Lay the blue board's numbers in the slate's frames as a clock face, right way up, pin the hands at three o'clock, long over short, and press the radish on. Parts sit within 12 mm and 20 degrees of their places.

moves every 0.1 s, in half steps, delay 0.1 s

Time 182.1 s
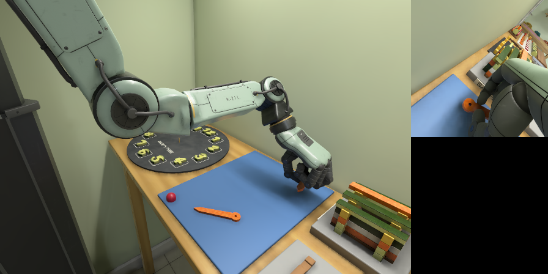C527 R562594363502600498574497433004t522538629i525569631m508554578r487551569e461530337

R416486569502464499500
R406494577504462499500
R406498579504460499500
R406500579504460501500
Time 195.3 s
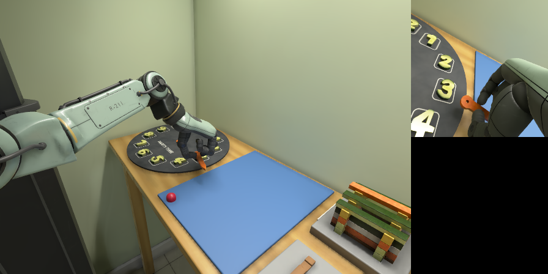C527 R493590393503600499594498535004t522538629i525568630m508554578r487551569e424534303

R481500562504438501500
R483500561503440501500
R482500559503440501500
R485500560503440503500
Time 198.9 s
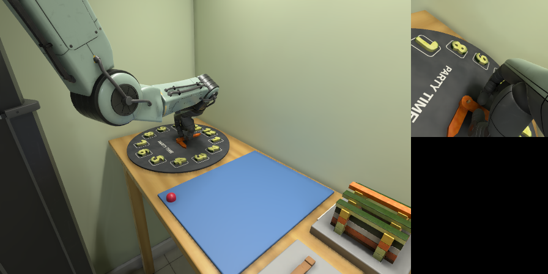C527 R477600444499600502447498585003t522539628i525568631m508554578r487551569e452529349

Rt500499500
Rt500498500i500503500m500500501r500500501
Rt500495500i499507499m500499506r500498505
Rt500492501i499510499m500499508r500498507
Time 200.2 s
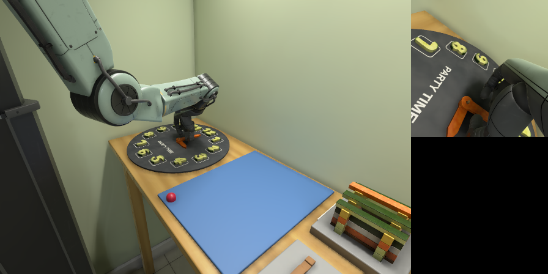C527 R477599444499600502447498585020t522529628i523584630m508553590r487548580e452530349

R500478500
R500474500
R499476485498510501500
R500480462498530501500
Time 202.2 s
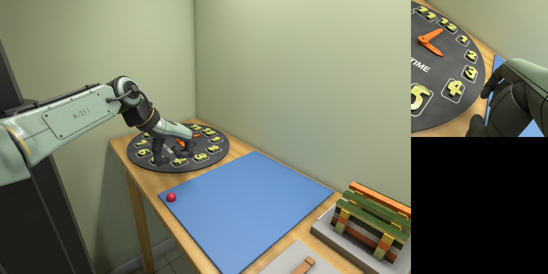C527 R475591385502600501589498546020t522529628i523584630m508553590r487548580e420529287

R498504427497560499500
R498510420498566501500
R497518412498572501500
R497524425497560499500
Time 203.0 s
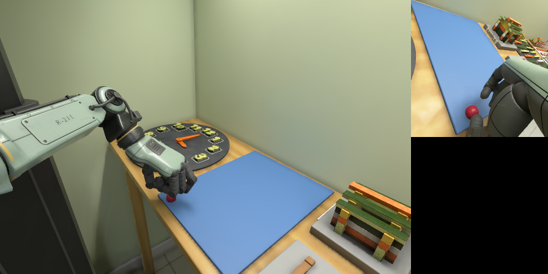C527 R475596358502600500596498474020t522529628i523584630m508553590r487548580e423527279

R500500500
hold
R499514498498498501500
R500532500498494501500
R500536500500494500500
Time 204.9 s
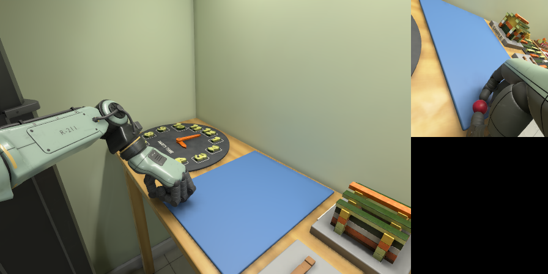C527 R475603359502600499597498478012t522533628i524576630m508553590r487548580e423527280

Rt501500500i500499500
Rt501502498i501498498m500500497r500500497
Rm500499496r500500496
Rt500504499i500497499
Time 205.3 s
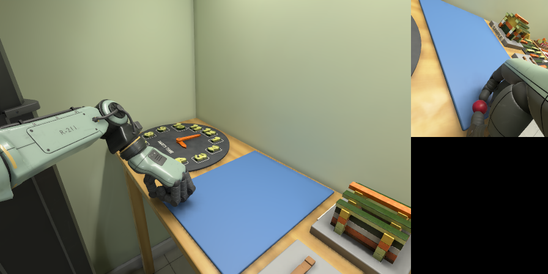C527 R475603359502600499597498478011t522534628i524575630m508553589r487548579e423527280

Rm500500496r500500497
Rt500502500m500500496r500500497
R499500498
R499494498m500500496r500501497
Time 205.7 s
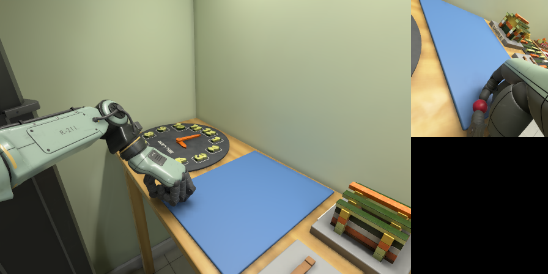C527 R475603359502600499597498478009t522536628i524575630m508552583r487548574e423527280

R500484500
R500476500
R500470500i501496499m500501498r500501498
R500466500
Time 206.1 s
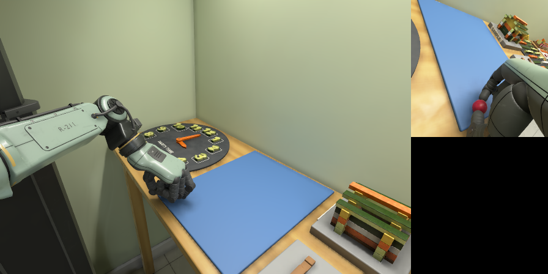C527 R475600358502600499597498478009t523535629i524575630m508552579r487549571e423527280

R500472500
hold
hold
R499490528500486500500
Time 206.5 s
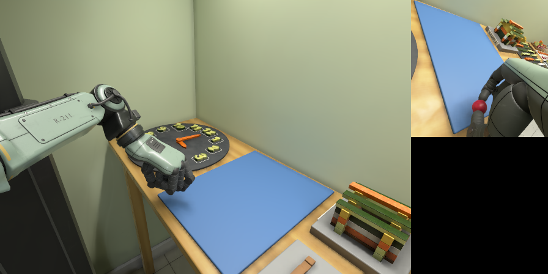C527 R475595358502600499597498478010t523535629i524575630m508553578r487550570e422527279

R499480559500468500500
R498480594500448500500
R496486618500434500500
R497494626502430499500
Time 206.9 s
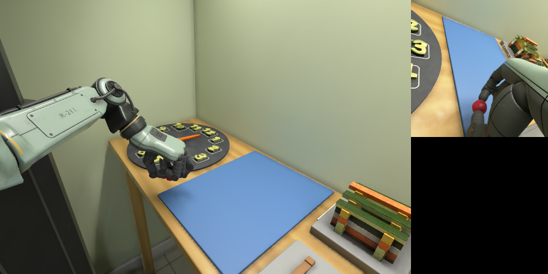C527 R474592370502600499600498501010t523535629i524575630m508553578r487550570e424528283

R498498623503430501500
R497498615503434501500
R498498611503438501500
R498500606503438501500
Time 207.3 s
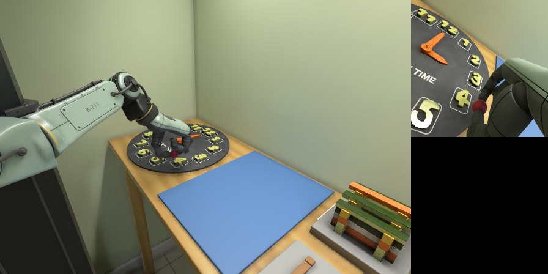C527 R474591394502600500589499545010t523535629i524575630m508553578r487550570e426533295

R498502604503440501500
R497504602503442501500
R499508602503442501500
R500516604503442501500
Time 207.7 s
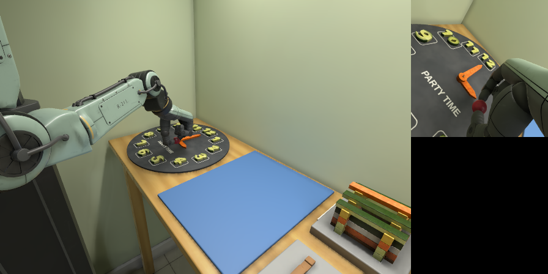C527 R473591421501600500555499584010t523535629i524575630m508553578r487550570e430535312

R500520585503452501500
R499518553503470501500
R498512524503486501500
hold
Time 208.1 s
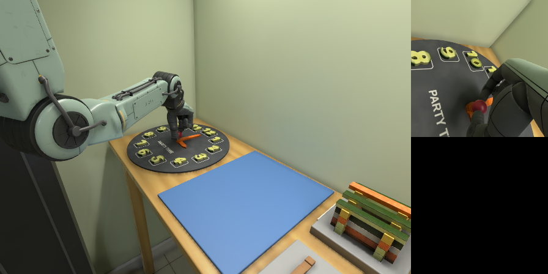C527 R473595439501600501523499597010t523535629i524575630m508553578r487550570e436535328

R499502498
hold
hold
hold
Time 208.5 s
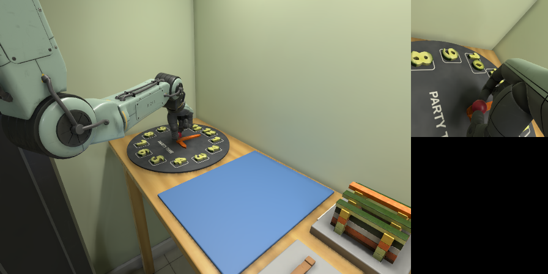C527 R473596440501600502521498598010t523535629i524575630m508553578r487550570e437535329

R499502498500498500500
R499502498
R502504499
R503506501
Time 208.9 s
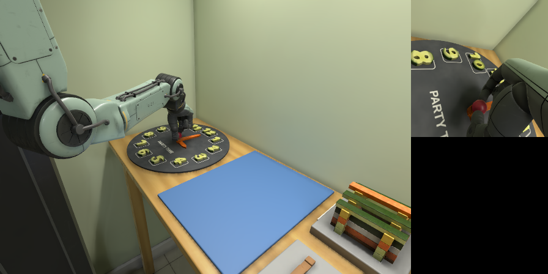C527 R473596439501600502520498598010t523535629i524575630m508553578r487550570e437535329

R501508502
R501508502
R500506500
R499504498
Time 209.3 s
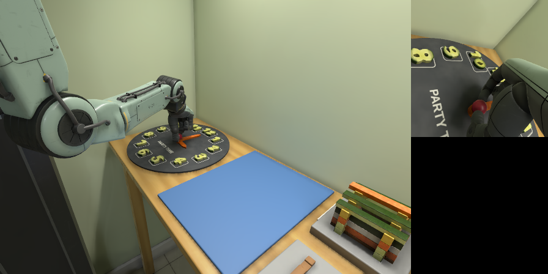C527 R473598440500600502520498598010t523535629i524575630m508553578r487550570e437535329

R499504498
R500506500
hold
hold
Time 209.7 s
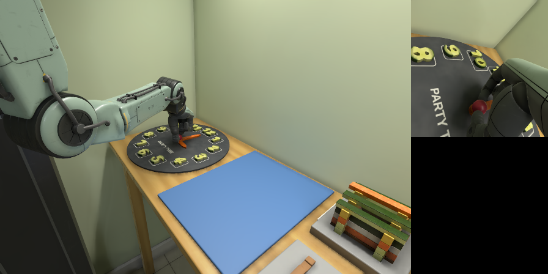C527 R473599440500600502520498598010t523535629i524575630m508553578r487550570e437535329

Ri500497499
Rt500501500i500499500
R499500498t500499500i500501500
hold
R500500500t500499500i500501500
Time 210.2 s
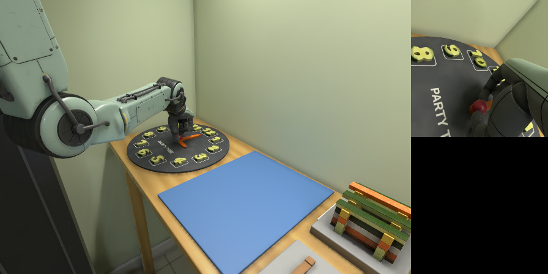C527 R473599440500600502520498598010t523535629i524576631m508553578r487550570e437535329

Rt500498500
Rt500496501i500503500
Rt500495500i499507500m500499503r500499503
Rt500497500i499505500m500499507r500499506
Rm500500507r500499507
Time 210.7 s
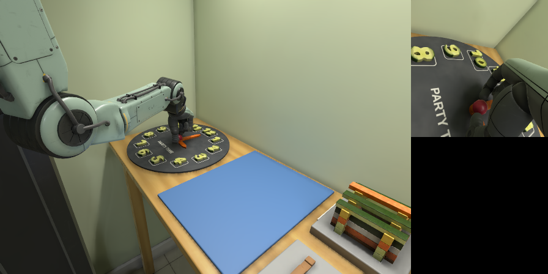C527 R473599440500600502520498598017t522531629i524580631m508553579r487550570e437535329

Rt500501500m500500507r500499506
R500498500m500500505
R500494500r500500502
R500486500
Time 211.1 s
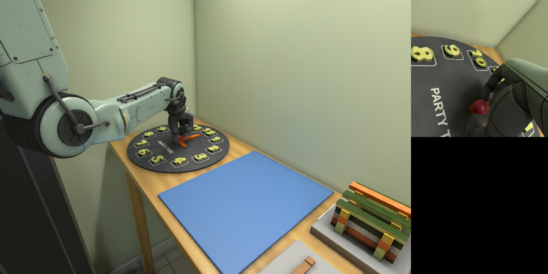C527 R473599440500600502520498598018t522530629i523583631m508552588r487548578e437535329

R500478500
R500474500
R500476500
R500484500
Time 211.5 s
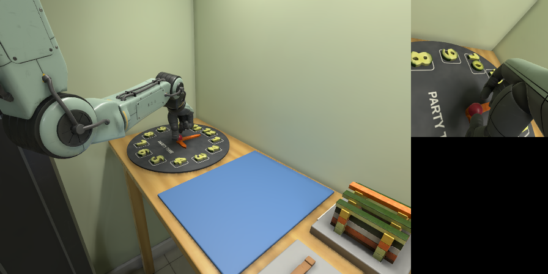C527 R473594440500600502520498598018t522530629i523583631m508552589r487549579e437535329

hold
hold
hold
Rt500503500i500496500
R499498503t500505500i501495500
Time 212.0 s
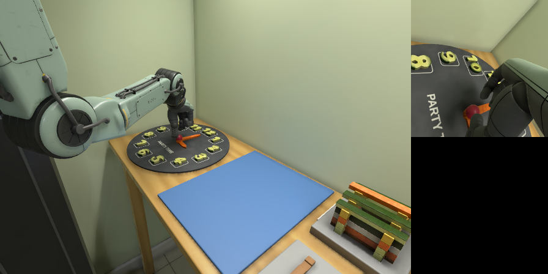C527 R473592440500600502520498598018t522530629i523582631m508552589r487549579e437535329

Ri501495500
Ri501495500
Ri500495500
Rt500502500i500495500
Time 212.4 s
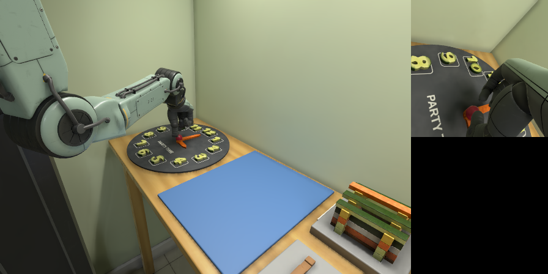C527 R473592440500600502520498598010t522535629i524575631m508552589r487549579e437535329

R500502500t500503500i501495500
R500504500t500503500i501495500
R500504500t500503500i501495500
R500506500t500503500i500495500
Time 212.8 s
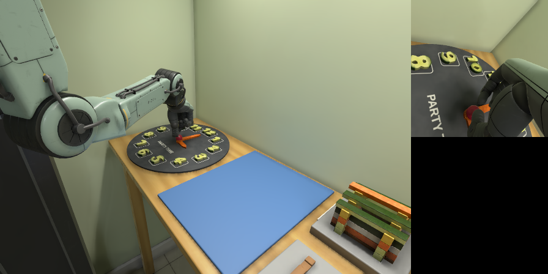C527 R473593440500600502520498598003t522538629i525569631m508552589r487549579e437535329

R500508500t500504500i500495500
R500508500t499505500i500496500
R500510500t500505500
R500510500t500505500
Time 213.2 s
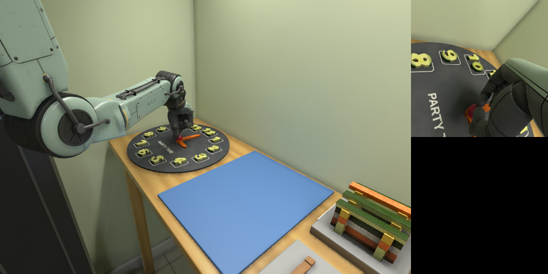C527 R473594440500600502520498598000t522543629i525564631m508552589r487549579e437535330

R499514498t500505500
R499518498i500499500
R499522498t500503500
R499524496t500503501
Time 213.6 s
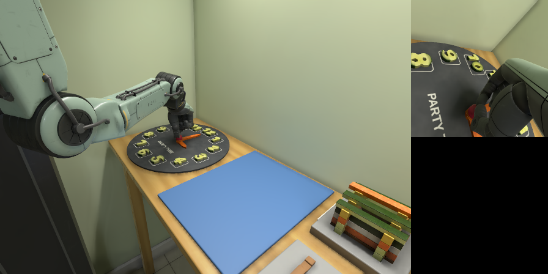C527 R473595440501600503520497598000t522548628i525563630m508552589r487549579e437535330

R499524496t501501499i501497499
R499528496t502508496i502491495m500500497r500500497
Rt503515492i503485491m500500496
R499524496t503517492i503484491m500500496r500500496
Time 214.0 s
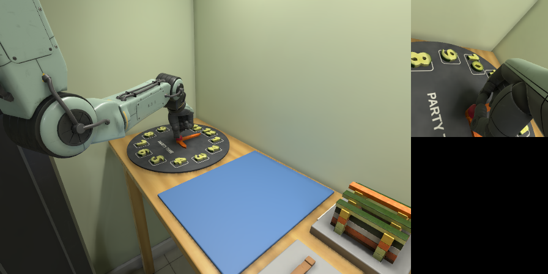C527 R473596440501600503520497598000t522548625i526562628m508552587r487549577e437535330

R499516496m500500496r500500497
R499506496m500500496r500500497
R499494496m500500496r500500497
R499484498m500500496r500501497
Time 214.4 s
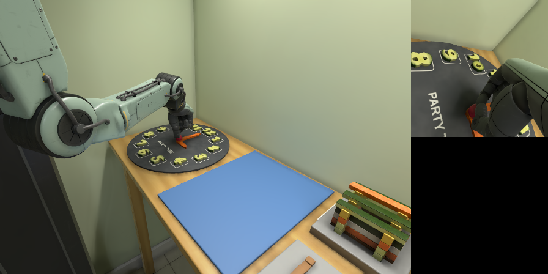C527 R473595440501600502520498598000t522549626i525562629m508552582r487549573e437535330

R499482498t503516491i503484490m500500496r500501497
Rm500500497r500501497
Rm500501497r500501497
Rt503517490i503484489
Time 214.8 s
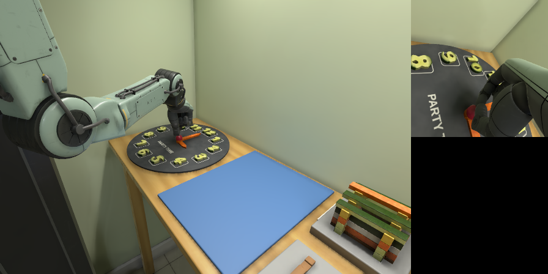C527 R473593440501600502520498598000t522549627i526561629m508553577r487550569e437535329

Rm500501499r499501498
Rt504516491i503485490r499501499
R500496500t502505496i501496495m500500504r500499503
R500494500t501489502i499514500m500498509r501498509
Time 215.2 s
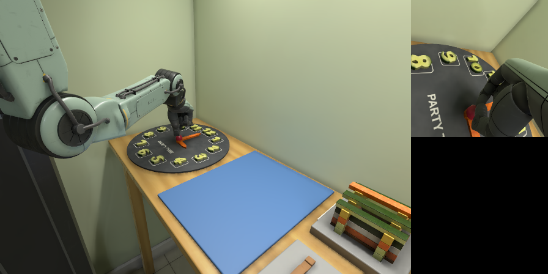C527 R473593440500600502520498598000t521549627i526561629m508554576r486551567e437535329

R502496499t501480502i498523501m500499507r500499509
Rt500480503i497521502m499499509r500499507
Rt499487502i498511501m499500506r500499505
R499502498t500496500r500499503
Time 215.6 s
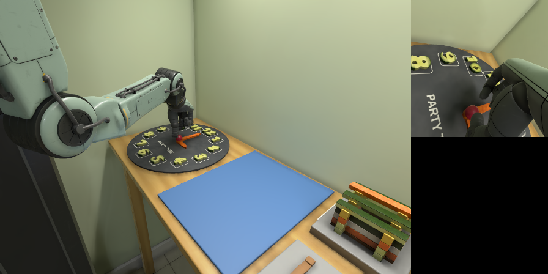C527 R473592440500600502520498598016t522532629i524582630m508552585r486549577e437535329

hold
R500506500i500499500
R500514500
R500520500t500501500
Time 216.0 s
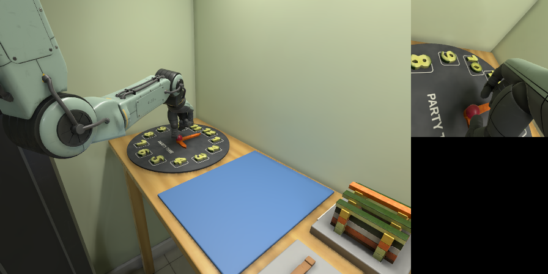C527 R473593440500600502520498598021t522528629i523584630m507552589r486548580e437535329

R500522500
R500520500
R500516500
R500510500
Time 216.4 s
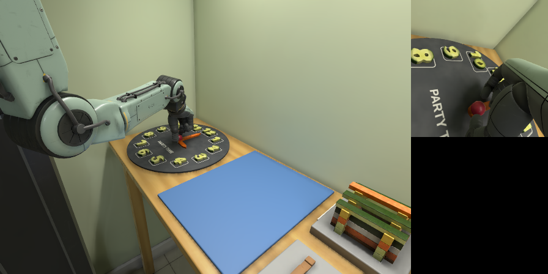C527 R473598440500600502520498598020t522529629i523584630m507552589r486548580e437535329

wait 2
Ri500499500
Rt500503500i500496500
Rt500504500i500495500
Rt500504500i501495500
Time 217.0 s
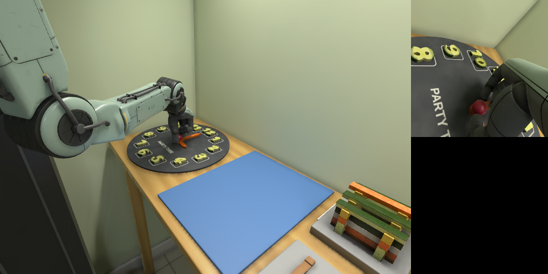C527 R473599440500600502520498598019t522530629i523583630m507552589r486548580e437535329

Rt500503500i501495500
Ri501495500
Rt500502500i500495500
Rt500503500i499500500
